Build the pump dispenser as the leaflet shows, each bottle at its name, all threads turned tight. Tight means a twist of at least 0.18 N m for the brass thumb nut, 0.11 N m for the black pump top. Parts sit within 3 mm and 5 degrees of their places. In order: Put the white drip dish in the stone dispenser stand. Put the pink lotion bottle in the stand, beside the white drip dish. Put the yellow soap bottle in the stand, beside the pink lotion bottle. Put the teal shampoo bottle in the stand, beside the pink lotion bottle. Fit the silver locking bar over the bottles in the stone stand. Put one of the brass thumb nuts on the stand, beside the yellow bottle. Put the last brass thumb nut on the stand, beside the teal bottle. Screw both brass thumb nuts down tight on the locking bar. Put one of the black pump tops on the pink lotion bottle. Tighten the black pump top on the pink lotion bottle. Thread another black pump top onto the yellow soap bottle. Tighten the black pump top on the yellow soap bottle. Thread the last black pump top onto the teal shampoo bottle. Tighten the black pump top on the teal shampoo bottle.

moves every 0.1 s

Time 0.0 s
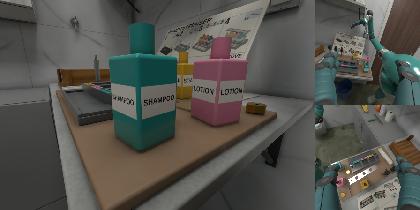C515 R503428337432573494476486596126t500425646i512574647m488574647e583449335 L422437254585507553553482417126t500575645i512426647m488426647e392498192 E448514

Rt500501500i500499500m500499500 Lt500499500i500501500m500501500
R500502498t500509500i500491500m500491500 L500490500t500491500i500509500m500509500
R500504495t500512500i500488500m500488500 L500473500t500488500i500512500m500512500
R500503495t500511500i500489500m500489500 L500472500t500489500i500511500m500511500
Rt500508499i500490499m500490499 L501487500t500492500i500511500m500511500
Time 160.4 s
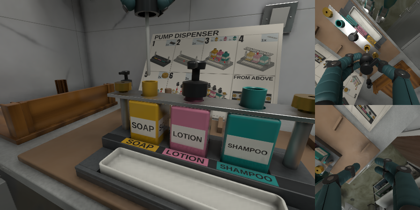C518 R577496309499600502594500535033t500474645i512524646m488524647e621444248 L497483303502600499404502474025t500521645i512480647m488479646e438404261 E504517

Lm500506498
Li500507498
L501505500
L502513501500500501500
L501521501
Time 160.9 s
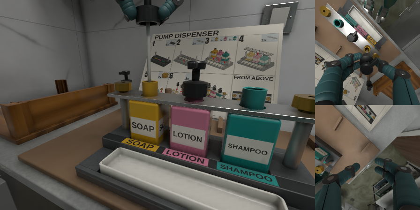C518 R577496309499600502594500535033t500474645i512524646m488524647e621444248 L497487304502600499404501474025t500522645i512480647m488479646e439405262 E504517

L501525500
L500526500
L500526500
L500526500
L500523500
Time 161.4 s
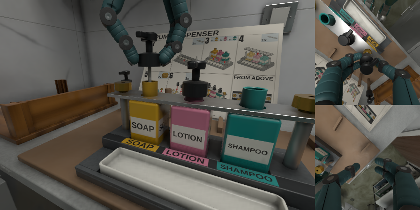C518 R577496309499600502594500535033t500474645i512524646m488524647e621444248 L497501304501600499404501473025t500522645i512480647m488479646e441408266 E504517

L499517500
hold
L500502500
Lt500491497i500508497m500507498
L500500500
L501500500500499503500
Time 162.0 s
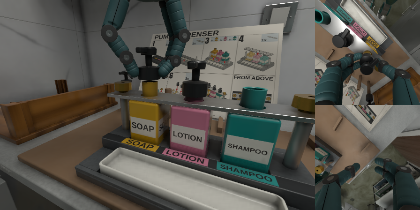C518 R577496309499600502594500535033t500474645i512524646m488524647e621444248 L497504304501600499404501473025t500522645i512480646m488479646e442409268 E504517

L504502500498499509500
L505503500497499510500
L503504501t500490497
hold
L497501499501500498500
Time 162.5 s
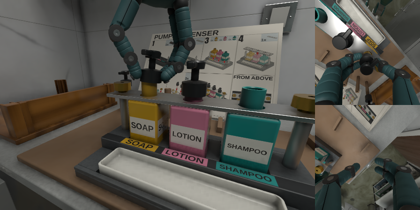C518 R577496309499600502594500535033t500474645i512524646m488524647e621444248 L498505304491600496404490472025t500522645i512480646m488479646e450411269 E504517

L496501498
L496502499501500498500
L497501500501500497500
L498500500501500496500
L499501500501500496500
